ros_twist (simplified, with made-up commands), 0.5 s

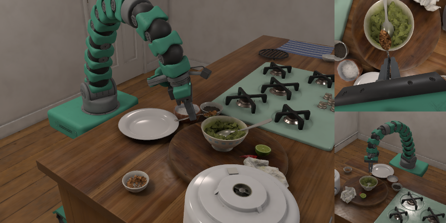R 628 -113 1032, 28 18 -94, 56 -83 1, 5. Camera 1066 -813 1509, -53 69 -49, 79 61 0

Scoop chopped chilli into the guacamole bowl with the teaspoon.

twist: {linear: {x: 0.027, y: 0.059, z: -0.004}, angular: {x: -0.15, y: -0.10, z: 0.02}}
gripper: {position: 0.000}
